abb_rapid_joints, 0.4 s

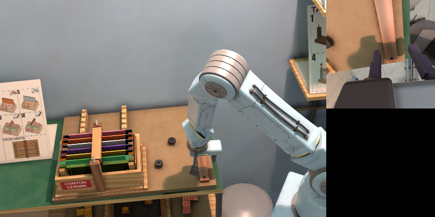R joints -16 41 -23 127 33 10 22, 480 -52 77, 11 -18 -98, -87 -50 0, 50. Torso joints 588. Base. Camera 40 873 1218, 39 -64 -66, -88 -46 -7
MoveAbsJ [-15.9,41.5,-23.2,127.3,32.6,10.1,22.1], vmax, fine, tool0;
g_MoveTo 49.8;
Set_torso [587.9];
Set_base [0.0,0.0,0.0];

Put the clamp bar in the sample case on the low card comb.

MoveAbsJ [-13.8,42.9,-20.6,127.3,33.9,7.4,22.2], vmax, fine, tool0;
Set_base [0.1,0.0,0.0];
